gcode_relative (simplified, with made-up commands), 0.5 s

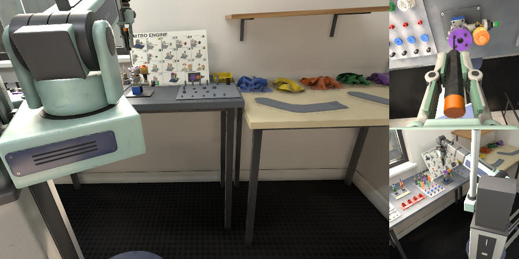R 281 543 1082, 0 0 -100, 82 -57 0, 17. Base. Camera 68 -543 1161, 39 81 -44, 89 -45 -5

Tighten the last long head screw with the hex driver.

G91 G1 X-0.5 Y-0.6 Z-0.9 A0.1 B-0.4 C-62.1 S0.0
